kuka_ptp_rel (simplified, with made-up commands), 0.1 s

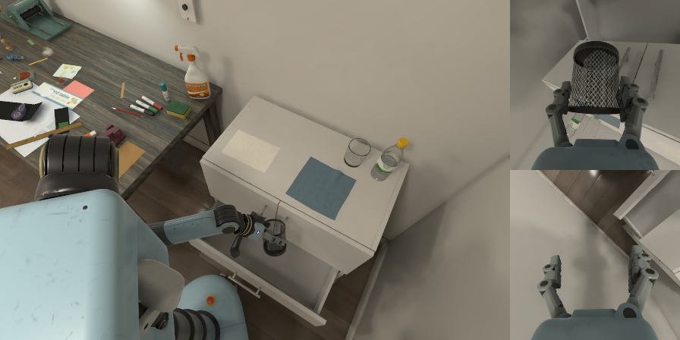R joints 30 0 86 0 -115 0, 516 -241 930, 0 0 -100, 0 100 0, 104. L joints -22 -2 113 7 -51 31, 383 206 804, 63 -11 -77, -41 80 -45, 77. Torso joints 535. Camera 251 -71 1746, 12 50 -86, 97 -23 0

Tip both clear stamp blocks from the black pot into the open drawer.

R: PTP_REL {A1 -0.03, A2 0.04, A3 0.06, A4 0.06, A5 -0.02, A6 0.00}
L: PTP_REL {A1 1.48, A2 -0.24, A3 -4.17, A4 3.31, A5 2.72, A6 0.71}
L: GRIP(65.7)
